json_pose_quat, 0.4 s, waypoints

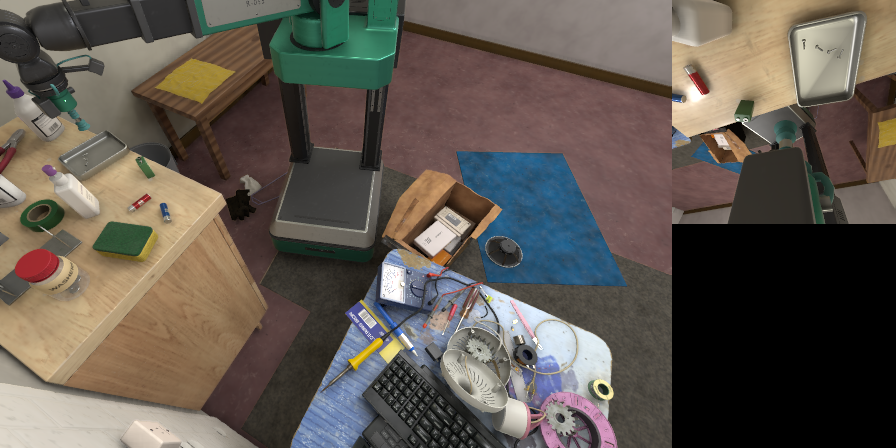R 494 -454 946, 0 0 -100, -44 -90 0, 40. Camera 970 188 1426, -54 -9 -84, -16 99 0
{"arm": {"position": [0.494, -0.454, 0.946], "rotation": [0.001, 0.974, -0.226, 0.001], "gripper": 0.040}}

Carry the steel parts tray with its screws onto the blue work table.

{"arm": {"position": [0.472, -0.527, 0.874], "rotation": [0.003, 0.950, -0.313, 0.001]}}
